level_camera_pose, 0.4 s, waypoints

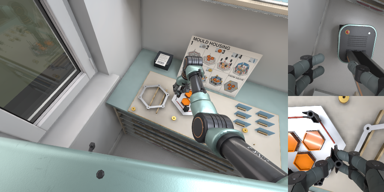R 216 698 448, -3 100 -2, -100 -3 0, 2, tips 0 -9 145, 12 10 146, -12 9 147. L -225 719 47, 0 100 0, 99 0 -15, 38, tips 0 28 146, 12 -27 147, -12 -27 147. Base. Camera 826, 0 86 52, 100 0 0
R554674362497600498400497500002t500500500i500500500m500500500 L444680262500600500599500485038t500500500i500500500m500500500 B500500500

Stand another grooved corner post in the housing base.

R554677362497600498400497500000t500515493i500487494m500488495
